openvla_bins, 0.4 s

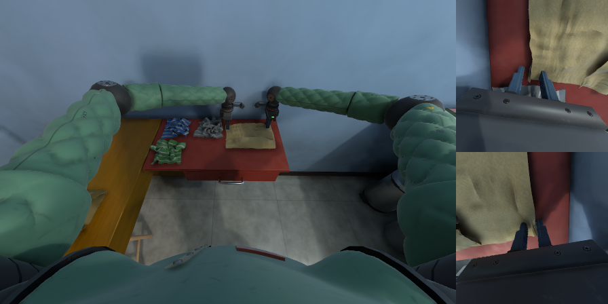R 251 -173 969, 1 63 78, 1 -78 63, 19. L -1 -168 965, 0 62 79, -2 79 -62, 32. Base. Head 0 52. Camera 1432, 0 -61 -79

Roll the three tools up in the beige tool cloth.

128 131 124 147 127 128 30 128 128 128 128 128 128 74 128 128 128 128 128
